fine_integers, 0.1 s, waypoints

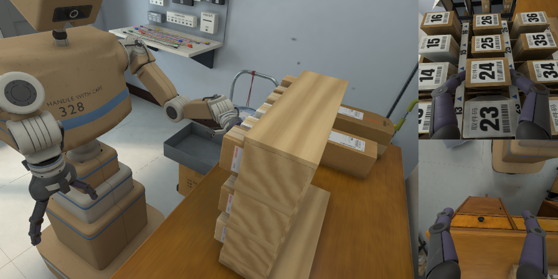R 349 -281 406, 0 0 -100, 0 100 0, 126, tips 0 -74 146, 0 74 147. L 665 32 525, 70 -71 0, 1 1 -100, 71, tips 0 44 146, 0 -44 147. Base. Camera 786 -456 915, -36 73 -58, 86 50 8
34899,-28051,40577,12,-31401,6,12610,0,-7442,14610,0,7367,14672,66529,3232,52533,-7120,17663,-17591,7104,0,4353,14577,0,-4411,14665,0,0,0

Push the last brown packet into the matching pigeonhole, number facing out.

34907,-28014,40576,2,-31397,11,12610,0,-7436,14613,0,7361,14675,66514,3196,52508,-7293,17633,-17513,8485,0,5174,14573,0,-4988,14665,70,-6,-3
